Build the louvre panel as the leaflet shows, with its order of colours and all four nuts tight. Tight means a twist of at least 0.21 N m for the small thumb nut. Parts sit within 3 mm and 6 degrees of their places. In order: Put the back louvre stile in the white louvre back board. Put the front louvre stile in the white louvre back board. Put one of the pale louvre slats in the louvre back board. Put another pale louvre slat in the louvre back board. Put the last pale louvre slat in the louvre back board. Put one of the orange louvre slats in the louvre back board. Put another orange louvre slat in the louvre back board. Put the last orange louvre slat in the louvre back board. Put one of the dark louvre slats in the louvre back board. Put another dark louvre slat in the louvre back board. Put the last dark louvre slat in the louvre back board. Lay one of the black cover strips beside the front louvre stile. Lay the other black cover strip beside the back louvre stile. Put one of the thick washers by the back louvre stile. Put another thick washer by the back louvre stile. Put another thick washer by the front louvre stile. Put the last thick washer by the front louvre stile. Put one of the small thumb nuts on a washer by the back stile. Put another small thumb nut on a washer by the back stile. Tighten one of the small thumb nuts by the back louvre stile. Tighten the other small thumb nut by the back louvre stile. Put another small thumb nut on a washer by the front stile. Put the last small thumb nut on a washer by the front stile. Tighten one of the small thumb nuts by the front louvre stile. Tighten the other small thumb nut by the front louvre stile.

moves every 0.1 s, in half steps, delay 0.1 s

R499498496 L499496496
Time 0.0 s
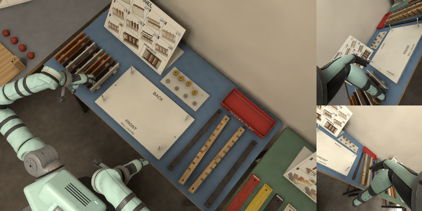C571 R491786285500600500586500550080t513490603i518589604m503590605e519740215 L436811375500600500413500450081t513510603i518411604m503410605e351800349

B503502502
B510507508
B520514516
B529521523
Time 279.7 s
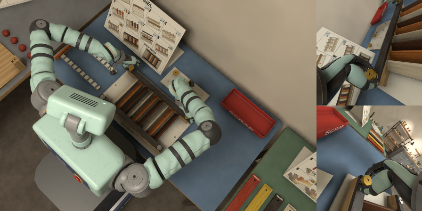C571 R552849354500600500551500414030t512518605i520560605m505561605e558769314 L484850416499600499404499474029t512482604i520440605m505440605e392785426

R501498496500394500500 L502496498502390500500
R501498496500396500500t500503500i500498500m500497500 L502496498504392499500t500498500i500502500m500502500
R500498498500406500500t500505500i500494500m500495500 L504494497504402501500t501496500i500504500m500504500
R500496498500422502500t500505500 L501494496504420501500
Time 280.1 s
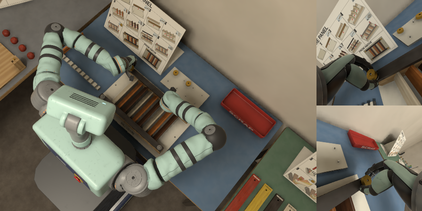C571 R552849354500600500599500486028t513519605i520560605m505560605e560762308 L484849416501600498462499408028t512481604i520440605m505441605e405792427

R500496498500454502500t500502500i500499500m500499500 L500494498504452501500t500496500i500504500m500504500
R499496496502486500500t500507498i499498499m500498499 Lt500497500i500501500m500501500
Rt501514496i499495498m500496498 Lt501491498i500503499m500503499
Rt501511497i499496499m500497498 Lt502485496i499506498m500506498
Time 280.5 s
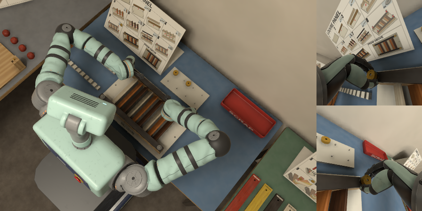C571 R552849354500600500599500516023t513521605i520557605m505556605e562759302 L484849416501600500490500400023t512479604i520443605m505444605e416792426

R500498500t500508498m500498499
Rt501509498i499496499m500498499 Lt502484496i499507499m500506498
R502498498500518500500t501512497i499494498m500497499 L500496498500518500500
R502498498500552500500t501514496m500496498 L500498498500552500500
R500496500500582500500t501515496 L500498500500580500500i499508498m499506498
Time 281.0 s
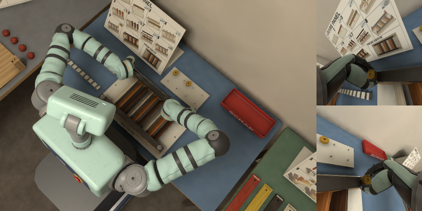C571 R552849354500600500599500510021t513522604i520556605m505555604e562760303 L484849416500600500485500401020t513477604i520444605m506445605e415792426

R500496500500600500500m500497499 L500498500500598500500
R500498498500608500500t503515496 L502498498500608500500t501486496i499507498
R499498496500610500500m500496499 L502498498498610500500m500504498
R501496496500606500500 L499498496498606500500t500487497i499506498m501504499e454458497
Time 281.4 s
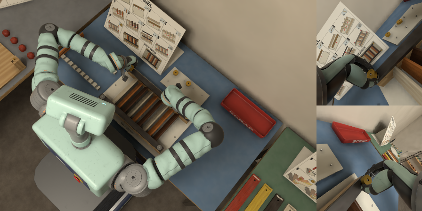C571 R552849354500600500582500443021t511522604i520556605m505555604e559765312 L484849416499600500424500435020t513478604i520444605m505446604e398791426

R501496496500596500500 L499498496500598498500
R501498496500592500500 L500498498498592498500i499507498
R499496496500592500500e509546492 L500498498498590498500e513500502
R499496496500592500500 L502498498500590498500e521530502
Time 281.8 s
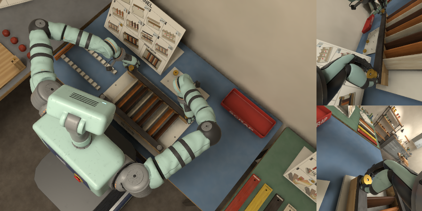C571 R552849355500600500520500402021t512522604i520556605m505555604e559773314 L484849416499600501400499506020t513477604i520443605m506445605e392783426

R499498496500596500500 L501498496498596500500
R499498496500604500500 L499498496498604500500
R499496494500608500500 L499498496498608500500t500489497
R499496494500608502500t502513497 L499496496498608500500t500491497i499507498
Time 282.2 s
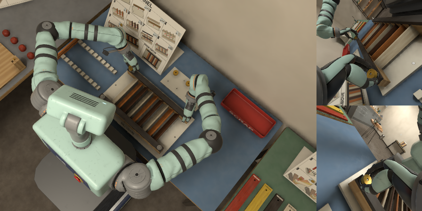C571 R552849355501600500448500415021t513522604i520556605m505555604e563783308 L484849416500600501430499572020t513476604i520443605m506445605e399790426

R499498494500602502500t501506499i500498500m500498500 L499496494498602502500t500496499i500503499m500502499
R497496495500590500500t501500500i500501500m500501500 L499498494500590502500t501500500i500499500m500500499
R497496496500560500500t500499500 L497496496500560500500t500501500m500499500
R497498496t501499500i500502500m500502500 L498496498t500501500i500498500m500498500
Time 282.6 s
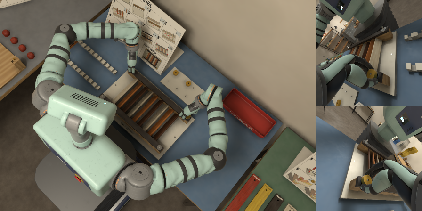C571 R552849355501600499403500474022t512521605i520556605m505556605e567794292 L485849416501600500499500600021t513478604i520443605m506444605e417793426

R496498499502480502500t500498500i500503500m500502500 L498498498500480502500t499501500i500497500m500497500
R496498499500442502500i500502500 L498498498500442502500t500502500i500497500m500497500
R496498501500416500500 L496498501500416500500t500502500i500498500m500497500e430496506
R498496500500400498500 L496498501500398500500
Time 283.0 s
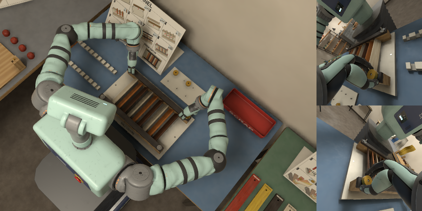C571 R552849354499600500407499463027t513519605i520559605m505558605e567793295 L485849416500600500488500599027t513480605i520440605m506442605e415793426

R498494498500392498500t500499500 L498498498500392500500i500501500
R497494496500390500500i500501500m500501500 L498496498500390498500
R499496496500394500500 L498496498502394498500
R501496496500400498500m500502501 L499496496502402498500
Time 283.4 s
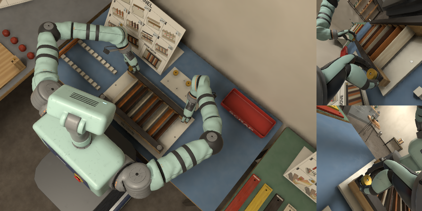C571 R552849354499600500461500408028t512518605i520559605m505559605e562781309 L484850417499600501420499560029t513481605i520440605m506440605e397789426

R501496496500406498500 L501496494500406498500i500499500
R502498498500408500500e490468512 L501496494498408498500e489510496
R500498498500408500500 L501496496500408498500
R500496498500402498500 L500496498502400498500
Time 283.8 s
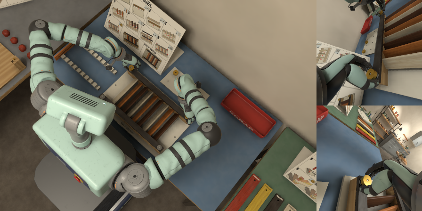C571 R552849354499600500534500406030t512518605i520560605m505561606e559772314 L484850416498600500400498492029t513481605i520439605m506440605e391786425

R500496498502396500500 L500494498504392497500
R502496498500394500500 L502494498504390499500
R501498496500396500500t500504500i500499501m500497500e515476464 L504496497502392500500t500497500i500502500m500502500
R499498496500406500500t500506500i500497501m500494500 L502496498502402500500t500495500i500505500m500504500
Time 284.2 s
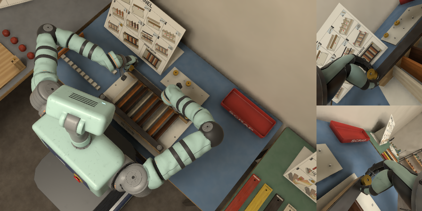C571 R552849354500600500591500458030t512518605i520560605m505561606e559763311 L484849416500600499436499423029t513481605i520439605m506440605e400794426

R500498498500420500500i500496501 L502496498504418501500t500497500m500504500
R500496498500454502500t500502499i500498499m500498499 L502494498504452501500t500500499i500505500m500504500
Rt500508498i500497499m500497498 L500494498502484502500t500495499i499500500m500500499
R498498498502500500500t501514496i499495498m500495497 Lt501489498i499502499m500502499
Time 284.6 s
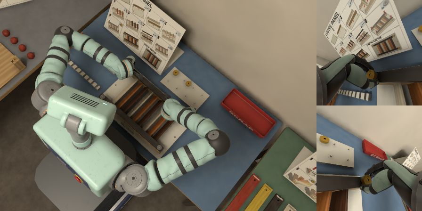C571 R552849354500600499599500515023t513521605i520557606m505556606e562760303 L485849416501600500489500401024t513480605i520444605m506443605e415795426

Rt500510498i499497499m500497499 Lt501483496i499505498m499505498
R500496498t500510498i499496499m500496499
Lt501483495i499507498m500507498
Rt500511497i499495499m500495498
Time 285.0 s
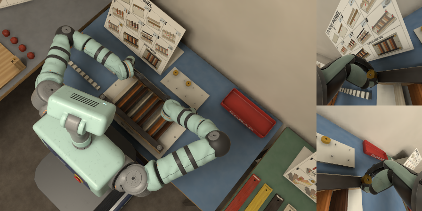C571 R552849354500600500599500516021t513523604i520557605m505556605e563760302 L484849416500600500490500401021t513478604i520444605m505444604e416795426

R500496498500520500500t500514496i499494499m500494498 L500498500500518500500
R500496498500552500500t500516495i499493498 L500498500500552500500
R500496498500580500500m500494498 L498498500500580500500
R500496498500598500500t500514496i499495499m500495498 L498498500500598500500e412486500
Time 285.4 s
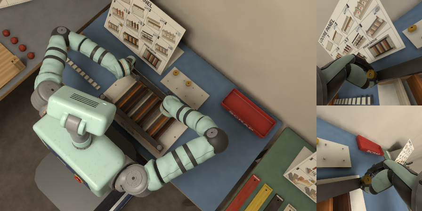C571 R552849354500600500599500489021t513523604i520556605m505556605e561761306 L485849416500600499465499407020t514477604i519445605m506444605e411797426

R500496498500606500500t501516495i499494499m500494498 L498498500500608500500
R500496498500608500500 L498498498500610498500t498484495i500506499
R499496496498606500500 L498498498500608498500
R499496496500600500500t502515496 L500498498500602498500
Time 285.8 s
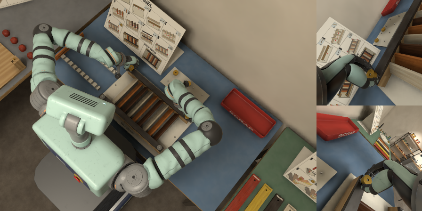C571 R552849354500600500560500420020t512523604i520556605m505556605e559767313 L484849416499600500408499461020t514477604i520445605m506444604e394792425

R499496496500594500500t502514496i499495498m500494498e506544499 L500498500500598498500
R499496496500594500500t502513496m500495498 L500496502500596498500
R499498496500598500500t501512496 L500496502500598498500
R499496496500602500500t501513496i499496499 L502496500500604498500
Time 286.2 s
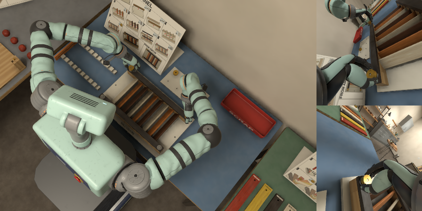C571 R552849355500600500489500401021t513522604i520556605m505556605e560776313 L484849416499600501406499534020t514476604i520445605m506444605e392786425

R499496496502606500500t501515496i499495499 L502496500500608498500t497486496
R499498496502608500500t502517495m499495498 L502496498498610498500
R501498496500606500500t502513497 L502496498500608500500t497490497i499505498m499506498
R501496496500596500500t502504499i500499500m500499500e516558429 L502496498500598500500t500497499i500502499m500502499
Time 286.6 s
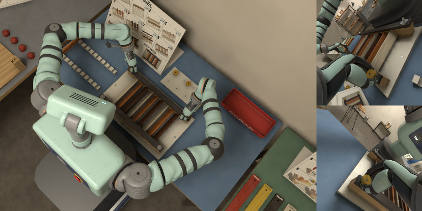C571 R552849355500600500420500440019t510523604i520555605m505553604e564787303 L484849416500600500461500592020t514476604i520444605m506443605e405793426

R499496494502580500500t502498500i500501500m501502500 L501496496500582500500t501501500i500499500m501500500
R499498494502548500500t502498500i500502500m501503500 L501496496502550502500t501501500m501499500
R499498496502510500500t503498500i500503500m500503500 L500496498502512502500t499502500i500498500m500498500
R498498498502466500500t502498500i500504500m500503500 L498498498500468500500t499502500i500497500m500497500
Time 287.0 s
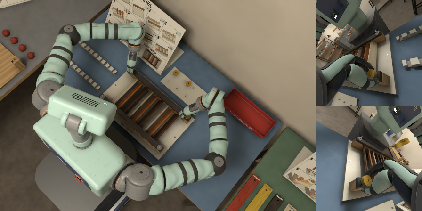C571 R552849354500600499401500484024t510520604i520557605m506556604e567797290 L485849416500600500509500600023t516479604i521443605m506443605e419794426

R496498499502432500500i500502500 L498498498500432500500t499502500
R496496499500410500500 L498498500500410500500e427494505
R498496500500396498500 L498498500500398498500
R498496498502390498500m500501500 L496496499500392498500
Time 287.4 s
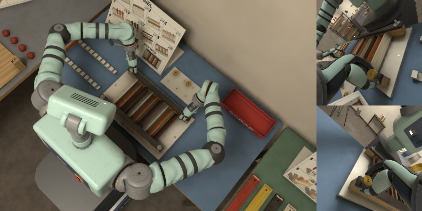C571 R552849354499600500424499435028t512518604i520559605m505558604e565790300 L485849416499600501456499590028t515481604i521440605m506440605e409793426

R499496496500390500500 L496496499500390498500i500499500
R499496496500396500500t501500500i500501500 L500496498502396498500t499500500
R502496498502402498500m500501500 L499496496502404498500t499501500m499500500
R502496498500404498500m500501501 L499496494500406498500i499500500
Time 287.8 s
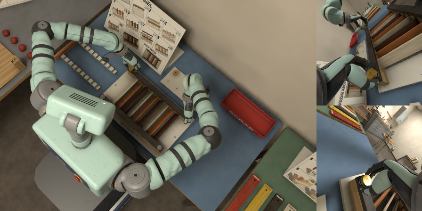C571 R552849354499600500494500400028t512518604i520560605m505559604e560778311 L484850417499600501405499530029t514481604i521440605m506440605e394787426

R502496498500406498500 L501496494500406498500t499501500m499499500e495520497
R500498498500404500500 L501498496500402500500
R500498498500398500500e502468489 L500496500502396498500
R502496498500394500500 L500494500504392497500
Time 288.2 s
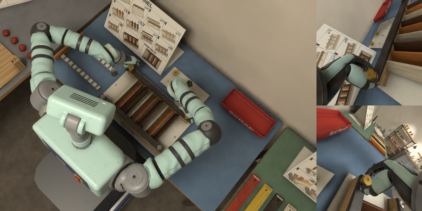C571 R552849354500600500564500423029t512518604i520560605m506560605e558769314 L484850416499600499409498458030t513482604i520440605m505439605e392789425

R501496496500392500500 L502494498504390499500
R501498496500398500500t500504500i500496500m500495500 L502496498502396502500t500495500i500504500m500504500
R500498498502410500500 L501496496502408502500
R498496498502434502500m500495500 L502496498504432501500i500505500m500504500
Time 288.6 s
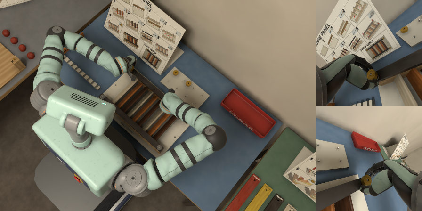C571 R552849354500600499600500494026t513520604i520559605m506558605e560761308 L484850416501600498468499405027t513480604i520441605m505441605e406796426

R500496498500470502500t500500501i500501500m500500499 L502496498504466501500t500499500i501500500m500499500
R500498498500494500500t500506499i500498500m500497499 L500496500t501494498i500501499m500501499
Rt501512497i499496499m500495498 Lt501489497i499503499m500503499
Rt501508498i500497499m500497499 Lt501490498i499503499m500503499
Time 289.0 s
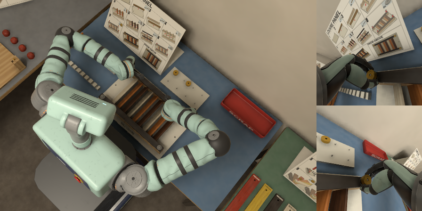C571 R552849354500600500599500516023t512521604i520557605m505556605e562759303 L485849416501600500490500400024t512480604i520444605m505443605e415796425

Rt501508498i500497499m500496499 Lt501489497m500503499
R500496500i500496499 Lt501488497i500503499m500503499
R500496502500500500500t501510498i499495499m499494498 L498496500t501487497i500504499
Lt501485496i500505499m500504499
Rt502512497i499495499
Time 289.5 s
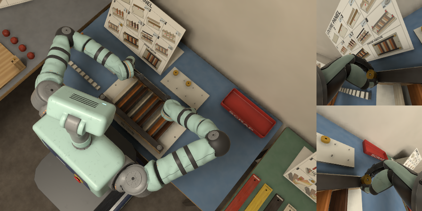C571 R552849354500600500599500515021t512522604i520556605m505555605e562759303 L484849416501600500490500400021t513478604i520445604m505444604e415796425

Rt503514496i499495499m500494498 Lt501484496i499506499m500506499
Rt503515496i500494499m500493498
R498496500500504500500t503516495 L498496500500504500500m500506498
R498496500500532500500i499493498 L498498500500532500500
R498498500500566500500t503515496i499494498m500493497e490522533 L498498502500564502500t501485496m500505498
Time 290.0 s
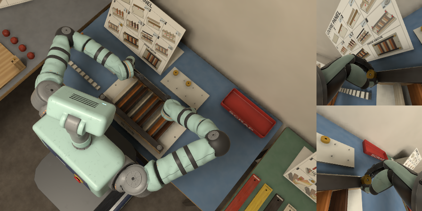C571 R552849354500600500599500514020t512522604i520555605m505554605e562759303 L484849416501600500489500401020t513478604i520445605m505445605e415796425

R498498502500588500500 L496498503500588500500
R500498500500602500500t503513497i499495499m500494498 L498498500500604500500t500487496
R498496500500608498500 L498498500500610500500i499505498m500504498
R498496500500610498500m500495498 L498498500500612500500i499505499
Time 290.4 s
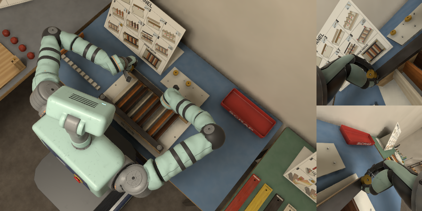C571 R552849354499600500589501454020t511522604i520555605m505554605e560765311 L484849416499600500433500425020t514478604i520445605m505445604e399796425

R500498500500606500500t503512497 L498498500500608498500
R500498498500602500500t503510498i500495499 L500498500500602498500t499485495i499507498m500506498
R500498498500600500500t503509498 L500496502500600498500t499486496
R500498498500600500500m500495498e513548483 L500496502500600498500
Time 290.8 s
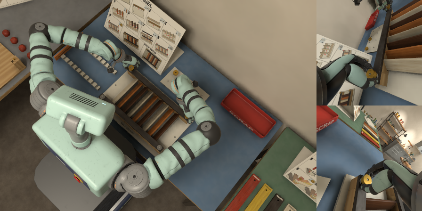C571 R552849355500600500527500404020t512523604i520556605m505555605e558773314 L484850416499600500400499498020t514477604i520444605m505444604e391788425

R500498498500602500500t502509498i499496499 L502496502500602498500
R500498498500606500500t501508498m500496498 L502496500498606500500
R500498498500608500500 L502496498498610500500
R499498496500608500500 L502496498500610498500
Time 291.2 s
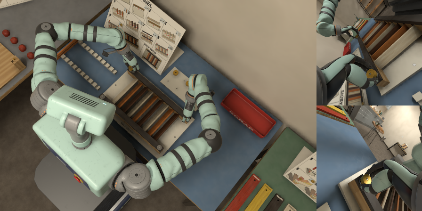C571 R552849355500600500451500413020t513522604i520556605m505554605e562783308 L484850416499600501427499569020t514477604i520444605m506444604e399791426

R499498496502602500500t500504499i500498499m500498499 L502496498500604498500t499493498i500504499m500503499
R499496496502592502500t500501500i501500500m500500501e514558430 L502496498500592500500t500499500i500500501m500501500
R499496496500566502500t500499500i500501500m500501500 L500496498500566500500t500501500i500499500m500499500
R499498496500530502500t501499500i500502500m500502500 L500496498502532500500t500501500i500498500m500498500
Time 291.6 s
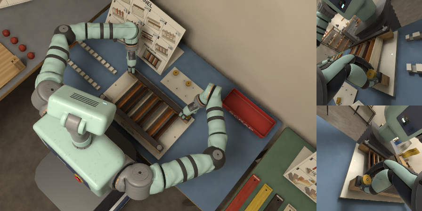C571 R552849355501600500404500472022t513521605i520556605m505554605e567795293 L484850416501600500496500600021t514477604i520444605m506444604e416794426

R498498498500488500500t501499500i499503500m500502500 L498498498502490502500t499502500i500498500m500497500
R496498499500448500500t501498500i500504500m500503500 L498498498500450502500i500498500
R496498499502418500500t501497500m500503500 L498498498500420500500m500499500e438498506
R498496498502402500500 L498496498500402498500t499501500
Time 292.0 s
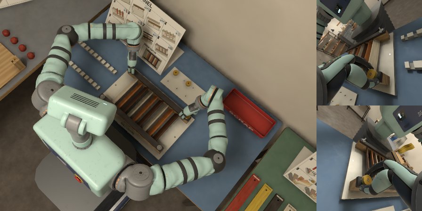C571 R552849355500600500406500467026t513519605i520559605m505557605e567795294 L485850416499600500491499600026t514480604i520441605m506441605e415794426

R498494498500394500500t500499500m500502500 L498496500500392498500
R498494498500390498500 L498496500500390498500
R499496496500392498500t499501500 L498496498502394498500i500499500m500499500
R499496496500398498500 L497498496502400498500t499501500
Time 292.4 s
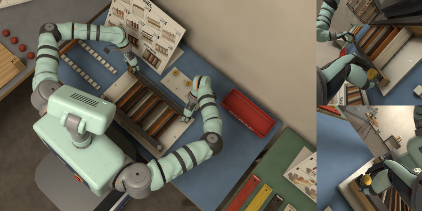C571 R552849355499600501457500410031t513517605i520561605m505560605e562783308 L485850417499600501423499563027t514481604i520441605m506441605e398791426

R502498498500404498500 L499496496500406498500
R502498498500406498500 L499496494500408498500e487504497
R502496498500404500500 L499496496500406498500m500499501e497536495
R499496496500400500500 L502496498502398498500
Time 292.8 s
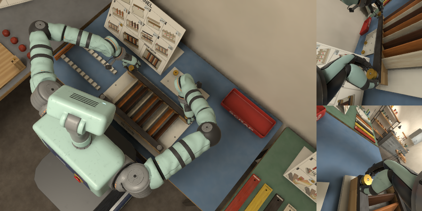C571 R552849355500600500522500402030t513518605i520561605m505560605e559773314 L484850416498600500400498504029t513481604i520440605m506440605e391787425

R499496496500396498500e503470487 L502496498504392497500
R502496498500394500500 L502494498504390499500
R502498498500394500500t500503500i500498500m500498500 L502494498502392500500t500498500i500503500m500503500
R502498498500404500500t500506500i500495500m500495500 L502496498502402502500t500495500i500505500m500506500e592514500
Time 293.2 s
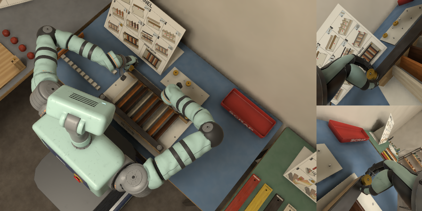C571 R552849355500600500590500456030t513518605i520561605m505560605e560765311 L484850416500600499435499424030t513482604i520440605m506439606e399796425

R500496498500418500500 L502496498504416501500i500505500
R497498496500450502500t500502500i500497500m500498500 L502494498504448501500t500499500i500501500m500501500
Rt500506498m500499499 Lt501494499i499501500m500501499
Rt500511497i499497499m500496498 Lt502488497i499504499m500503498
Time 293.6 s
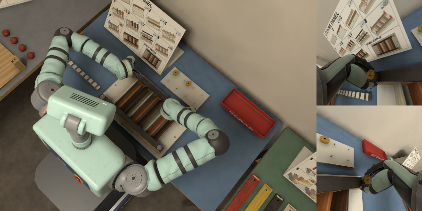C571 R552849355500600499599500513023t513521605i520557605m505557605e562760303 L484850416501600499486500401023t511480605i520444605m506444606e414797425

Rt500516495i499494498m500494497 Lt503484495i499506498m499506497
R500496500502504500500 L498496500500504502500
R502496500502532500500t500515496i499493498m499492498 L500496500500530502500t503483495i499507498m500507498
R502496498500566500500 L500496500500564500500
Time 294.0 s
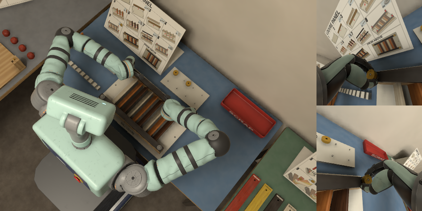C571 R552849355500600500599500515020t514523604i520556605m506556604e563760303 L484850416500600500489500401020t512478604i520445605m505445604e415797425

R500496498500590500500 L498496502500588498500t502484496
R500496498500604498500 L500498500500604500500t501484496m500505498
R499496496498608500500 L500496498502610500500e422466498
R499498496500608500500 L500496498500610498500
